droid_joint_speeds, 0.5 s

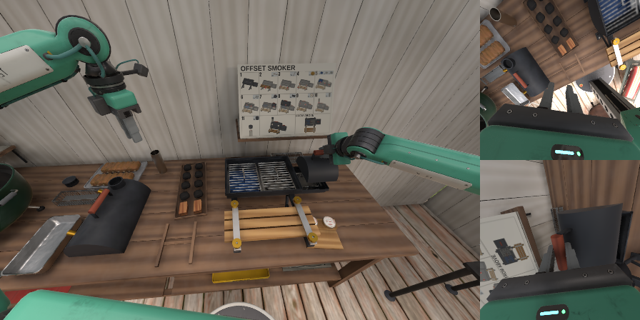R joints 94 58 -99 109 -125 52 -36, 694 -281 257, 69 13 -71, -70 -13 -70, 22. L joints 123 63 -96 112 -67 106 -159, 480 336 436, -1 1 -100, -50 -86 0, 24. Torso joints 634. Base. Head 6 41. Camera 139 9 673, 75 8 -66, 10 -99 0

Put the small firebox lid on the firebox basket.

[0.03, -0.06, -0.05, 0.09, -0.08, 0.06, 0.17, 1.00, 0.01, 0.00, -0.03, 0.01, 0.00, -0.02, 0.00, 0.78, 0.005, 0.000, 0.000, 0.000, 0.00, 0.00]
